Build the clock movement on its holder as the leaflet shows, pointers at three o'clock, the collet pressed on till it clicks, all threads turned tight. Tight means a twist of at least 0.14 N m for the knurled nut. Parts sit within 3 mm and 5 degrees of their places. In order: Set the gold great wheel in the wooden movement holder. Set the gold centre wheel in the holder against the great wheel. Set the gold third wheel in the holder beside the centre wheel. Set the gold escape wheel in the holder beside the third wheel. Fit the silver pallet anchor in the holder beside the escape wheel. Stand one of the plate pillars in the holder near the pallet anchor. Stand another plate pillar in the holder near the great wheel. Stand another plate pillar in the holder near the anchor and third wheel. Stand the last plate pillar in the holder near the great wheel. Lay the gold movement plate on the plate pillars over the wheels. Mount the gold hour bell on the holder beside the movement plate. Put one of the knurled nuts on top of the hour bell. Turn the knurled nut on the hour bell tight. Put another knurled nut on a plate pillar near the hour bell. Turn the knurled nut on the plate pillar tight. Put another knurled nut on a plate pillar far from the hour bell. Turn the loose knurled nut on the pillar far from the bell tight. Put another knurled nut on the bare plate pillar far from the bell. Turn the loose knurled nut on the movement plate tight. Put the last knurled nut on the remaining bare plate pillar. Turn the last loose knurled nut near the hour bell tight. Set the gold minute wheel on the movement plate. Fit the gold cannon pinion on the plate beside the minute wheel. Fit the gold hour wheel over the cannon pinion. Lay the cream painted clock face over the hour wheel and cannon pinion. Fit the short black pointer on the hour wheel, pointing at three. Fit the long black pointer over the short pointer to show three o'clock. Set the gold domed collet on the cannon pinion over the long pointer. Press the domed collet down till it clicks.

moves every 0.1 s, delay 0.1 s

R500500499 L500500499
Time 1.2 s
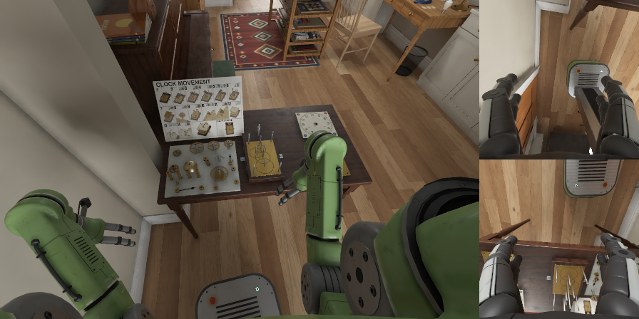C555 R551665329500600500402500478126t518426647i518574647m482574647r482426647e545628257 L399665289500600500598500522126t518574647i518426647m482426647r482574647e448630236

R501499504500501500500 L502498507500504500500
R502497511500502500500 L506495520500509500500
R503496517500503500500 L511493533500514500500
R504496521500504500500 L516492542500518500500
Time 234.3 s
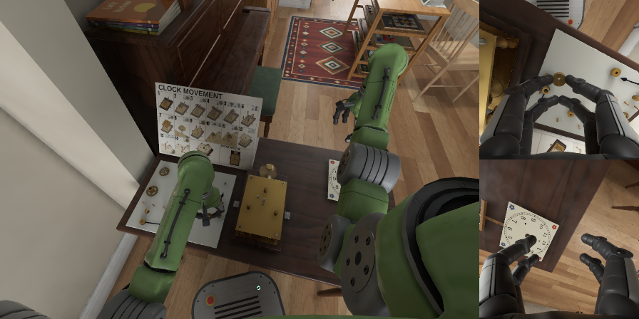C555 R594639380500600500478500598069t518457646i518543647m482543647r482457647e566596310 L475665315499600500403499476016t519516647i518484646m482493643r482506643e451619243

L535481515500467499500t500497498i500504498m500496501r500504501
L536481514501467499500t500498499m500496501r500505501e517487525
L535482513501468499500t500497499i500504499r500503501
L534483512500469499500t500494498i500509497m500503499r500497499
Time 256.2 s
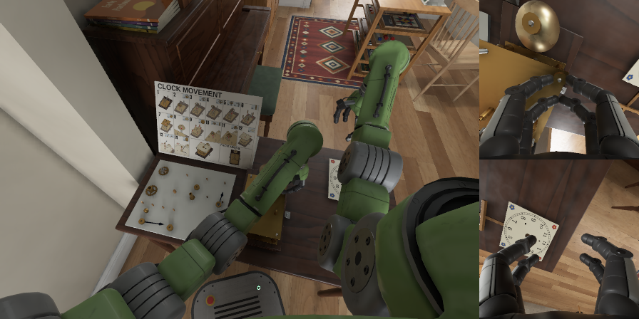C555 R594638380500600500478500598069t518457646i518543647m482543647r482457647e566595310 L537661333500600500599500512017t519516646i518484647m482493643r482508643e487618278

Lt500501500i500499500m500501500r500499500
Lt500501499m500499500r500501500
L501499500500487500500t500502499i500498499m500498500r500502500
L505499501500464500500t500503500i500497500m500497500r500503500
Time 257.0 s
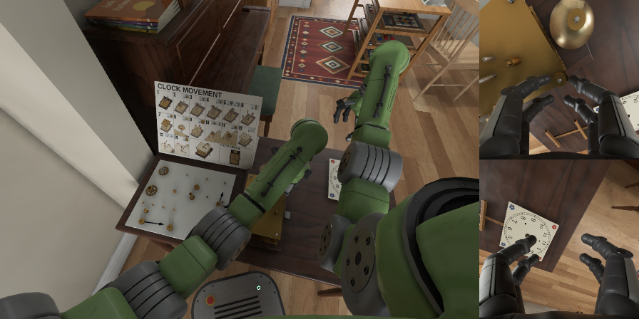C555 R594638380500600500478500598069t518457646i518543647m482543647r482457647e566595310 L540660335500600500562500579027t519522646i518479647m482483645r482517645e489613279

L502499507501442500500m500497501r500503501
L500499508500441500500m500498501r500502501
L498499508500441500500
L496499507501442500500
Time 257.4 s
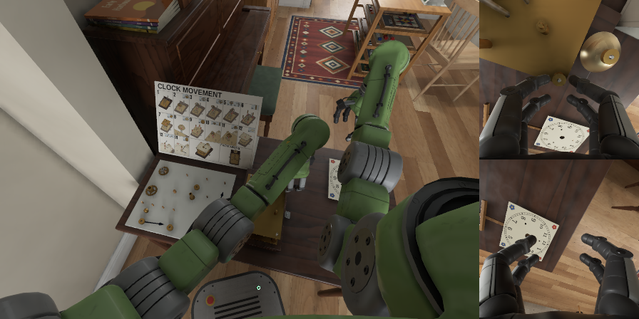C555 R594638380500600500478500598069t518457646i518543647m482543647r482457647e566595310 L541660339499600499479500598028t519522647i518478647m482479646r482521647e490608282

L494499506501442500500
L492499504500442499500
L491499503500442499500
L491499501500442500500
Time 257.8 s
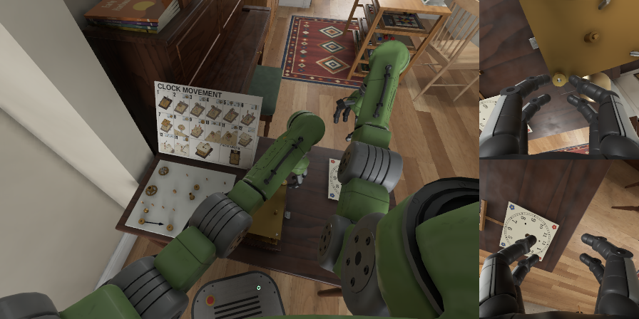C555 R594638379500600500478500598069t518457646i518543647m482543647r482457647e566595310 L539660342500600500412500547028t519522647i518478647m482478647r482522647e489604283

L490499500500441500500
L490499498500441500500
L491500496500442500500
L492500494500442500500
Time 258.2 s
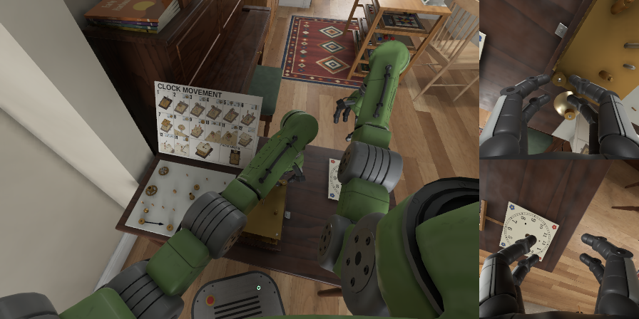C555 R594638379500600500478500598069t518457646i518543647m482543647r482457647e566595310 L535660342500600500408500462028t519522647i518478647m482478647r482522647e487601282

L493499492500442500500
L494499491500442500500
L496499491500442500500
L498499490500441500500
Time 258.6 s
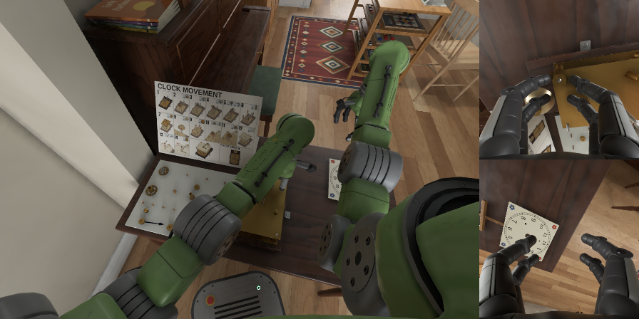C555 R594638380500600500478500598069t518457646i518543647m482543647r482457647e566595310 L533661339500600500470500405028t519522647i518478647m482478647r482522647e484598279

L500499490500441500500
L501500490499442500500
L503499491500442500500
L505499492500442500500
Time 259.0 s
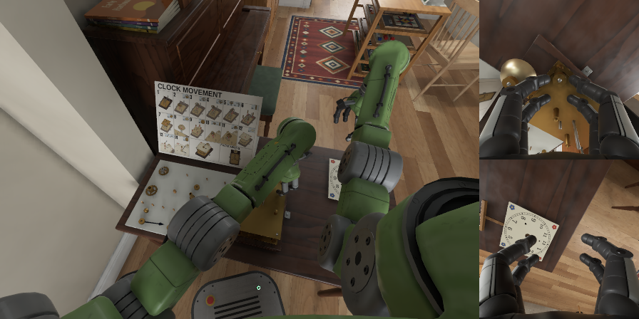C555 R594638380500600500478500598069t518457646i518543647m482543647r482457647e566595310 L533661336500600500554500416028t519522647i518478647m482478647r482522647e483594277

L504499494500455500500
L502500496500478500500
L500500498500494500500
hold
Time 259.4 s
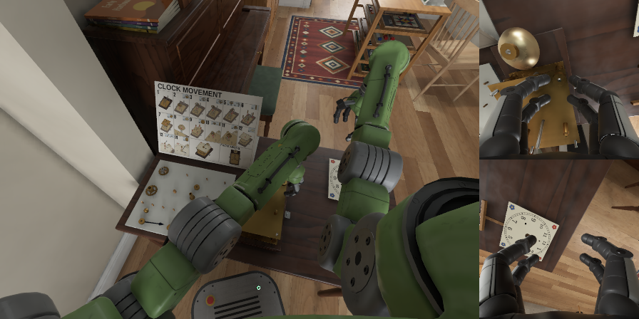C555 R594638380500600500478500598069t518457646i518543647m482543647r482457647e566595310 L535661334500600500589500454028t519522647i518478647m482478647r482522647e484593276

hold
Lt500495500i500505500m500505500r500495500
hold
Lt500495500i500505500m500505500r500495500
Lt500495500i500505500m500505500r500495500
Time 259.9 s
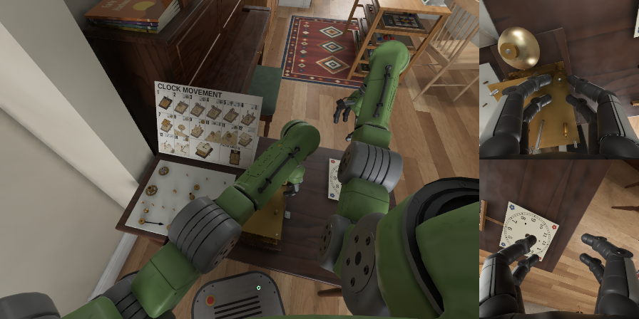C555 R594638380500600500478500598069t518457646i518543647m482543647r482457647e566595310 L535661334500600500589500454021t519518647i518481647m482482647r482518647e484593276

L499499499t499500500i500506500m500505500r500495500
Lt500501500i500501500m500505500r500495500
Li500500499m500505500r500494500
Lm500505500r500494500
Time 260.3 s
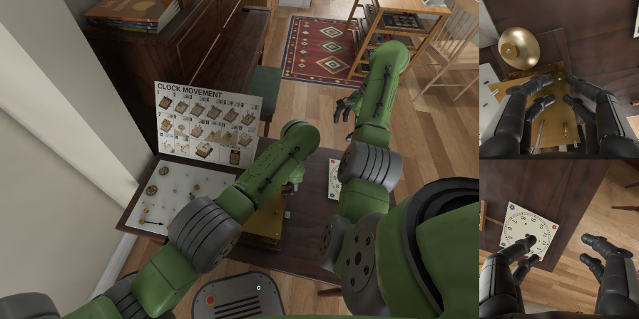C555 R594638380500600500478500598069t518457646i518543647m482543647r482457647e566595310 L535661334500600500589500454018t518518647i518484648m482487647r482513647e484593276

Lm500505500r500494500
Lm500506500r500495500
Lt500492497i500510496m500509495r500491495
Lt500479490i500529485m500526483r500474483
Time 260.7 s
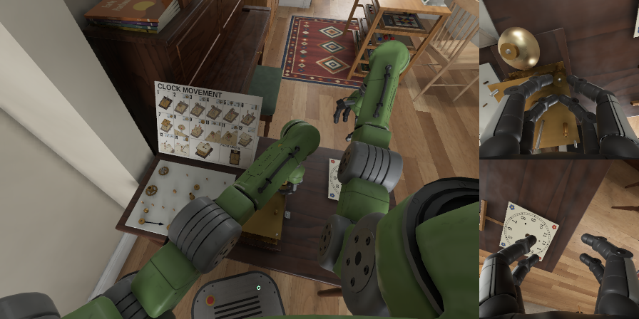C555 R594638380500600500478500598069t518457646i518543647m482543647r482457647e566595310 L535661334500600500589500454020t519518647i518483647m482492647r482507647e484593276

Lt500469482i500543472m500539469r500461468
Lt500467480i500545469m500541466r500459465
L498498500500512500500r500459466
L496497502500533500500r500460467
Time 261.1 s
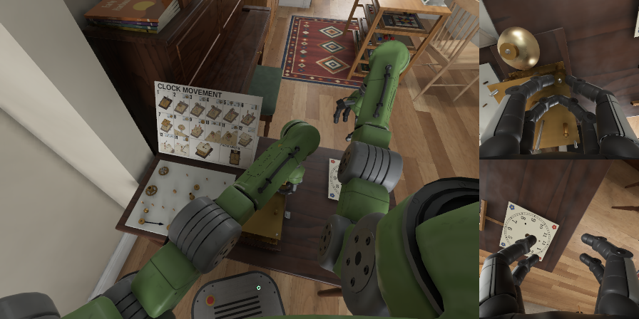C555 R594638380500600500478500598069t518457646i518543647m482543647r482457647e566595310 L535661334500600500589500454013t519515646i518486645m482495645r482504645e484593276

L494497505500547499500
L495498506501552499500m500540467
L496497507501553499500
L498497507500553500500
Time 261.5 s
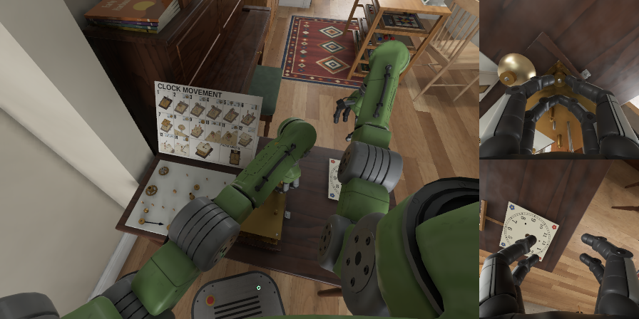C555 R594638380500600500478500598069t518457646i518543647m482543647r482457647e566595310 L533661336500600500546500411013t519515645i518486645m482495645r482504645e483595277

L499498507500553500500
L501498507501553499500
L502497506501553499500
L503497506500553500500
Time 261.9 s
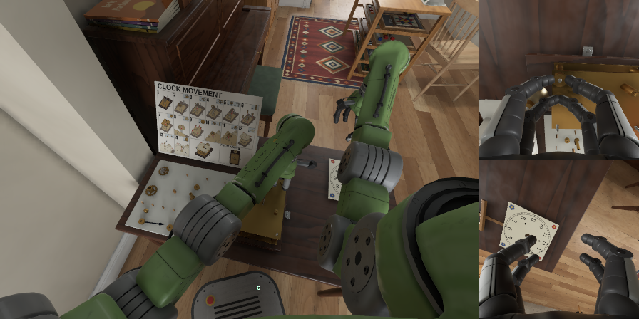C555 R594638379500600500478500598069t518457646i518543647m482543647r482457647e566595310 L533661339500600499469499405013t519515646i518486645m482495645r482504645e484598279

L505498505500553500500
L506498503500553499500
L507497502500553499500
L507498501500552500500
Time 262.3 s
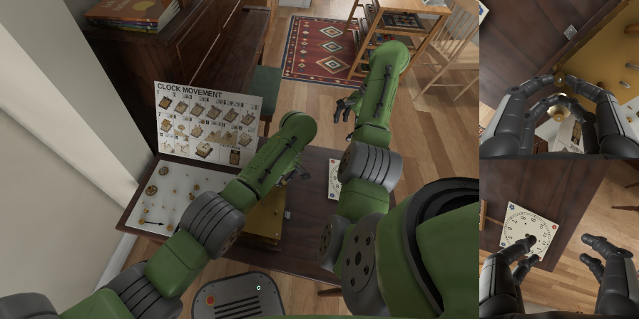C555 R594638379500600500478500598069t518457646i518543647m482543647r482457647e566595310 L535661342500600499411499455013t519515645i518486645m482495645r482504645e486600282

L507498499500553500500
L507497497500553499500
L505497497500541499500
L502497498500520500500
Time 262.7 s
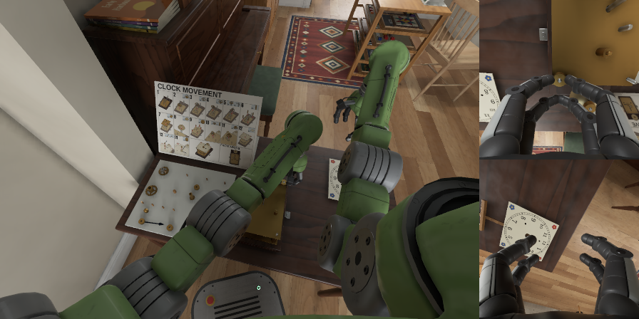C555 R594638379500600500478500598069t518457646i518543647m482543647r482457647e566595310 L538661342500600499405500532013t519515645i518486646m482495645r482504645e489601283

Le502520502
Le502520502
Le501520502
hold
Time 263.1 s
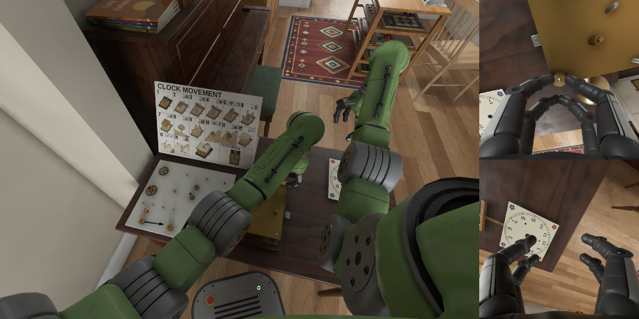C555 R594638379500600500478500598069t518457646i518543647m482543647r482457647e566595310 L539661342500600500412500548013t519515645i518486646m482495645r482504645e489602283

hold
L501498497500519500500
L503498495500539500500
L504497494500546500500
L503497493500546500500
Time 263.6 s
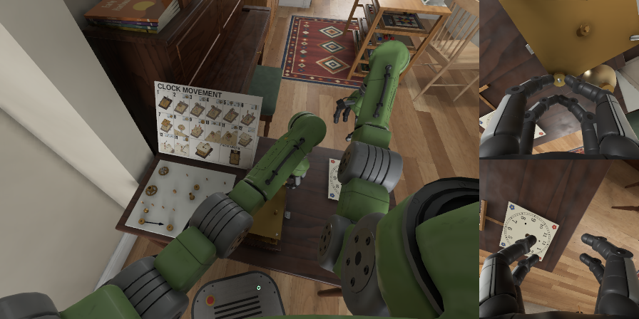C555 R594638379500600500478500598069t518457646i518543647m482543647r482457647e566595310 L540661341500600500435500576013t519515645i518485646m482495645r482504645e489603283

L501497492500547500500
L500498492500544500500
L500498495500527500500
L499497498500510500500
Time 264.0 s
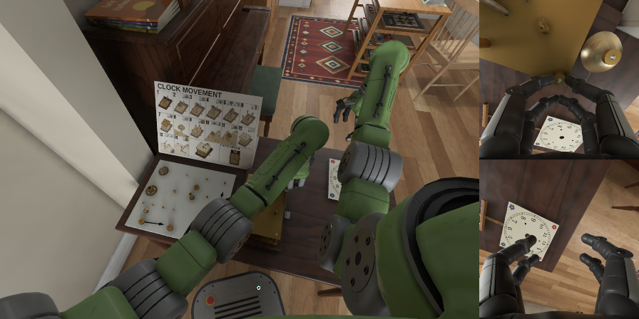C555 R594638379500600500478500598069t518457646i518543647m482543647r482457647e566595310 L541661338500600500494500600013t519515645i518485646m482495645r482504645e490606281

hold
hold
L499498497501515500500
L498498494501530500500i501545468
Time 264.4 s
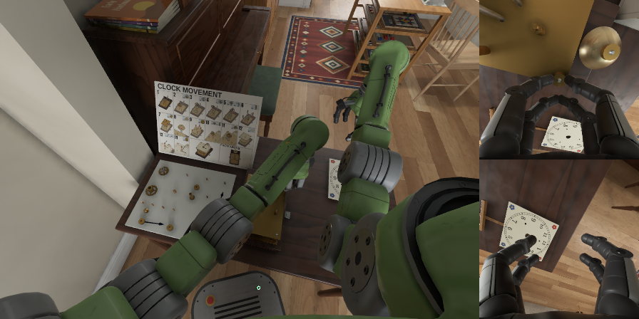C555 R594638380500600500478500598069t518457646i518543647m482543647r482457647e566595310 L541661338500600500500500600013t519514645i518485646m482495645r482504645e490607281

L497497493500536501500
L497498494500537501500
L496498494500537500500
L496497495500535500500
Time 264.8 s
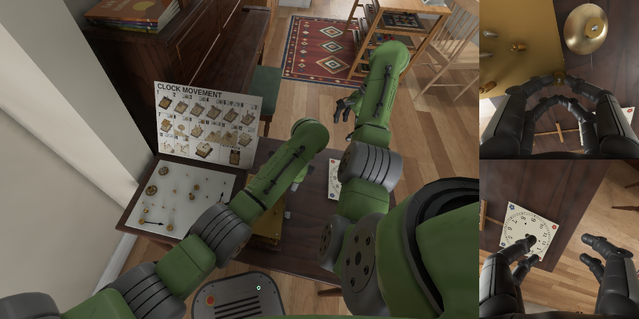C555 R594638380500600500478500598069t518457646i518543647m482543647r482457647e566595310 L541661336500600500551500586013t519514645i518485646m482495645r482504645e489609279

L497498497501522500500
L498498498501508500500
hold
Lt498469482i501545468
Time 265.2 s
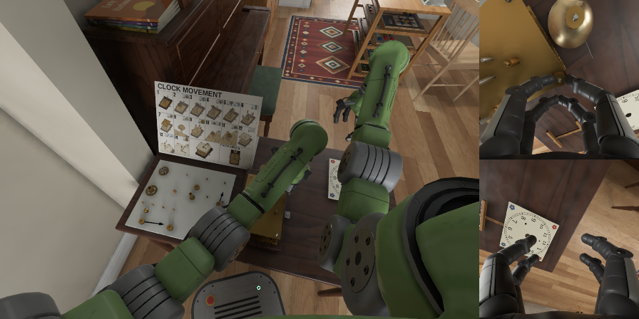C555 R594638380500600500478500598069t518457646i518543647m482543647r482457647e566595310 L540661335500600500572500570013t520514645i518485646m482495645r482504645e488611278

Lt498476487i501536478m500533477r500467477
L499497499t500491497i500514495m500512494r500488494
L499496499t501500500i500500501m500500501r500501500
L499497499500501500500t500501500i500499500m500499500
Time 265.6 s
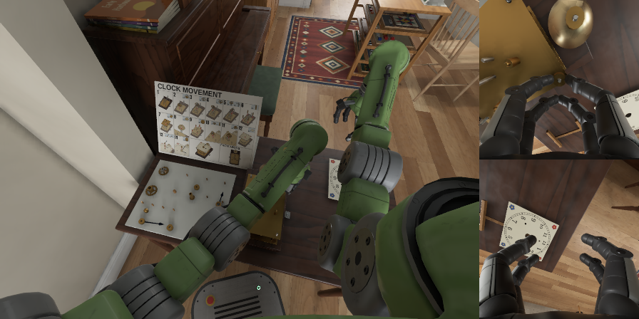C555 R594638380500600500478500598069t518457646i518543647m482543647r482457647e566595310 L540661335500600500571500570015t520515646i518484647m482494645r482505645e488611278

Lt500501499i500499499m500499499r500501499
Lt500502499i500499499m500498499r500501499
Lt500506500i500496499m500493500r500506500
Lt499508501i500494500m500487501r500514501
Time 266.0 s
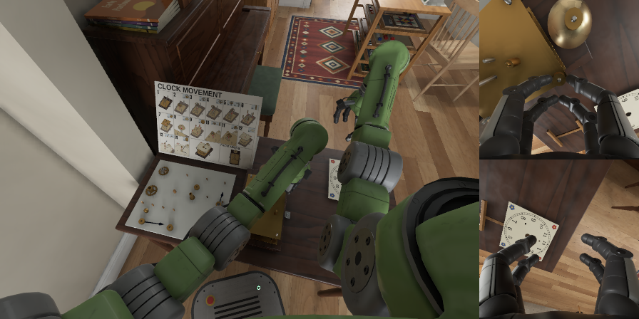C555 R594638380500600500478500598069t518457646i518543647m482543647r482457647e566595310 L540660335500600500572500569021t520518645i518481646m482492645r482508645e488611279

L499498499t499505501i500495500m500488501
L499492499t499501500i500499500m500492501r500509501
L499485499t499498500m500496501
L499481498i500501500
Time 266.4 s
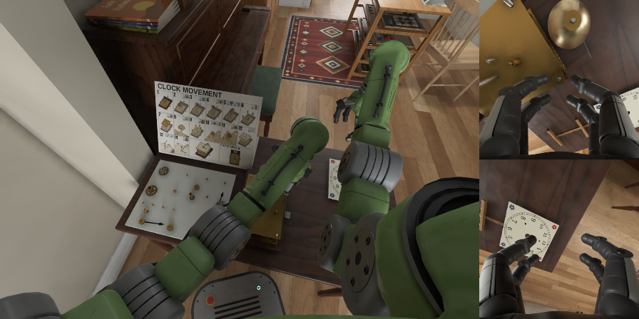C555 R594638380500600500478500598069t518457646i518543647m482543647r482457647e566595310 L540658335500600500572500569031t519524646i518477646m482479646r482521646e488610279

L497480497500499500500r500501500
L484485494500495500500m500499500r500501500
L469489490500490500500
L458485487500487500500
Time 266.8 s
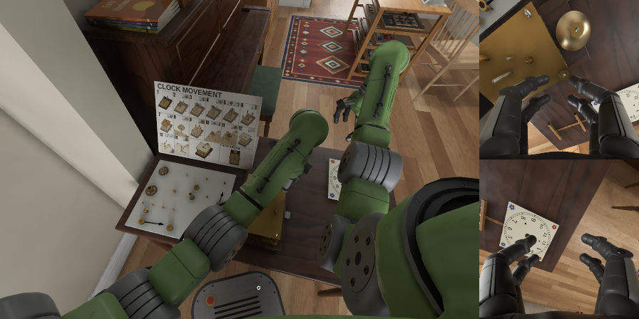C555 R594638379500600500478500598069t518457646i518543647m482543647r482457647e565595310 L535651334500600501568499573029t518522646i518477646m482478647r482522646e487608278

L452481485499485501500
L450486484499484501500
L449496484499483501500
L449508485499484501500
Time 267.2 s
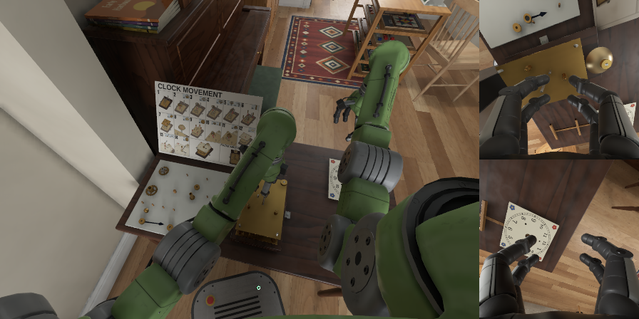C555 R594638380500600500478500598069t518457646i518543647m482543647r482457647e566594310 L516645328501600501550498586029t518522646i518477646m482477647r482522646e474608269

L450516486499484501500
L450520485499484501500
L451522485499485501500e475510475
L450523485499485501500e477511473
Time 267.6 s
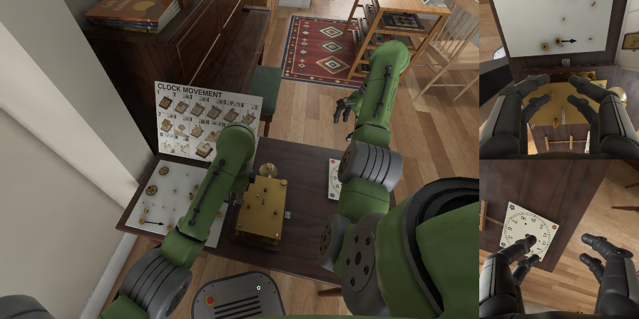C555 R594638380500600500478500598069t518457646i518543647m482543647r482457647e566595310 L495652322501600501529499596029t518522646i518477646m482477647r482522646e461613258

Re500500501 L450522485499484501500e480514475
L450522485499484501500
L450522486500484501500
L450522486500485501500
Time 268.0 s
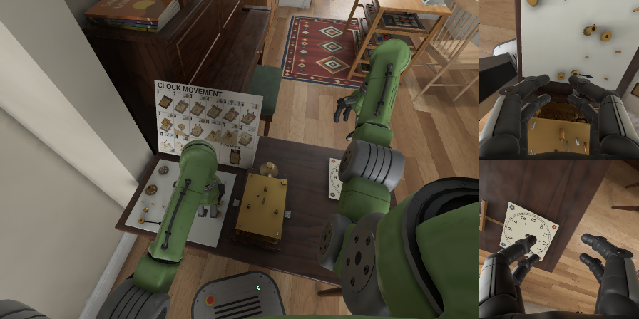C555 R594637380500600500478500598069t518457646i518543647m482543647r482457647e566593310 L474660316500600500506500600029t518522646i518477646m482477647r482522646e452618246

L450522485500485501500
L451521485500484501500
L452520486500485501500
L459518488500488501500
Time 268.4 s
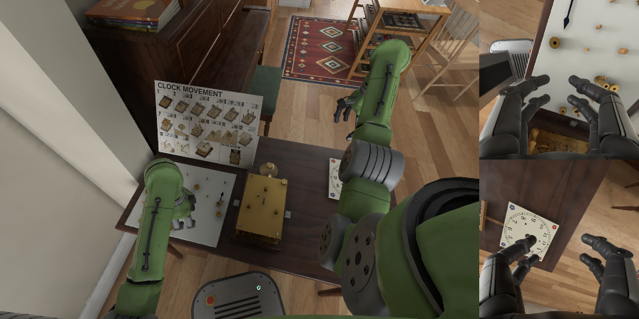C555 R594637380500600500478500598069t518457646i518543647m482543647r482457647e566594310 L453670310500600500482500598029t518522646i518477646m482477647r482522646e448623235

L469514490500491501500
L483512494500495501500
L494511498
L499507499
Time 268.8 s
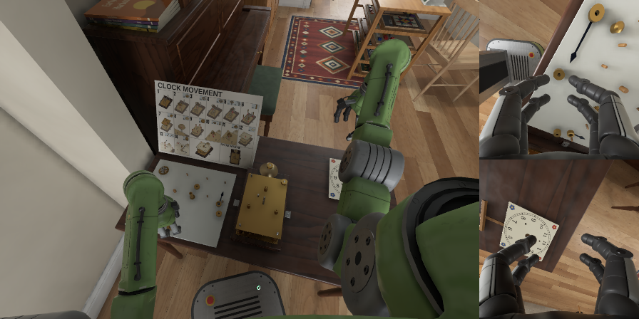C555 R594637380500600500478500598069t518457646i518543647m482543647r482457647e566594310 L442676307500600500472500596029t518522646i518477646m482477647r482522646e448626231

L500502499500500500500
L499500499
hold
L499500499500499500500
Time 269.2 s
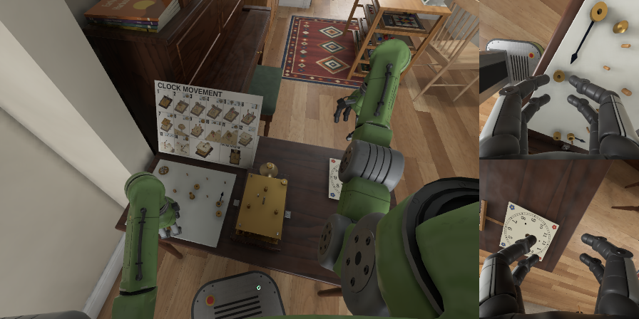C555 R594637380500600500478500598069t518457646i518543647m482543647r482457647e566594310 L442677307500600500472500596029t518522646i518477646m482477647r482522646e448627231

L500504500500494500500
L500509501500490500500
L500511500500492500500
L500510499
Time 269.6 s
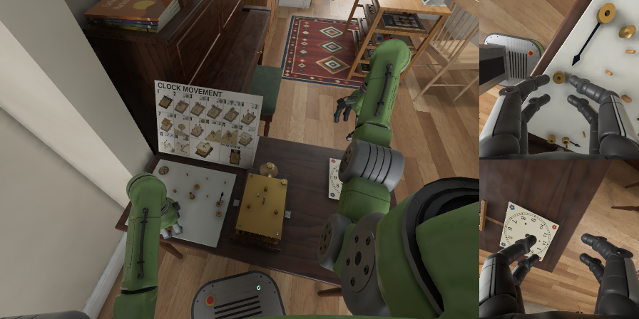C555 R594637380500600500478500598069t518457646i518543647m482543647r482457647e566594310 L442680308500600500463500593029t518522646i518477646m482478647r482522646e448627231

L500506499
hold
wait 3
Lt500496500i500504500m500505500r500496500
hold
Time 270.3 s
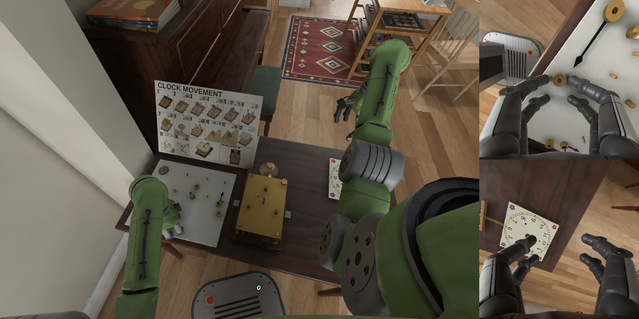C555 R594637380500600500478500598069t518457646i518543647m482543647r482457647e566594310 L442682307500600500461500592029t518522646i518477646m482477647r482522646e448628231

L500499499t500496500i500504500m500505500r500496500
Lt500497500i500504500m500504500r500496500
Lt500492497i500512496m500512495r500488496
Lt500480491i500529486m500529485r500471486
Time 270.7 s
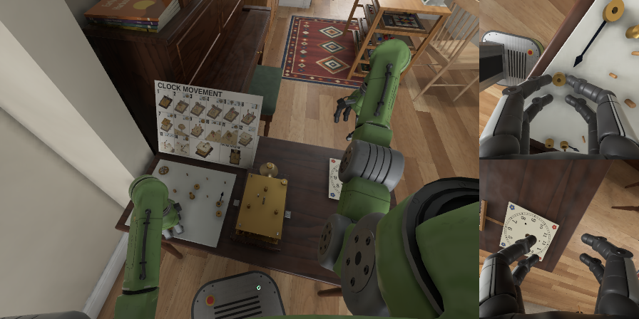C555 R594637380500600500478500598069t518457646i518543647m482543647r482457647e566594310 L442682307500600500461500592020t518517646i518482646m482483647r482518646e448628231

Lt500470483i500541473m500539473r500461474
Lt500473486i500536478m500526483r500474483
L499495499t500476488i500533482m500523487r500478487
L499487499t500478490i500530485m500519490r500481490
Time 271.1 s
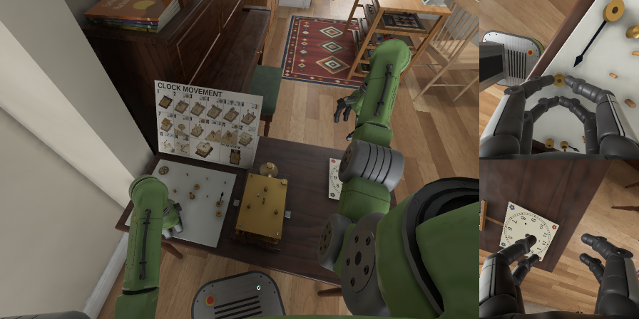C555 R594637380500600500478500598069t518457646i518543647m482543647r482457647e566594310 L442682307500600500461500592014t518515645i518485645m482496641r482505641e448628231

L500481499t500480491i500527487m500517491r500483491
L500478499t500482492i500525488m500515492r500485492
L506479499500493500500t500484493i500523490m500512494r500488494
L517483498500481500500t500486495i500520492m500510496r500490496
